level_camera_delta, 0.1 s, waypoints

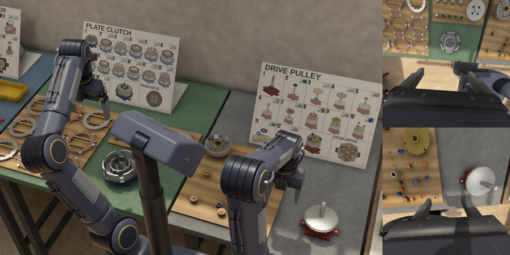R 200 1292 1021, 1 100 0, 93 0 -37, 74. L -373 1075 1198, 0 100 0, 93 0 -37, 110. Base. Camera 1432, -4 70 72, 100 6 0

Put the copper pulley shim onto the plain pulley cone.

R450520510499500500470 L500500500500500500500 B500500500
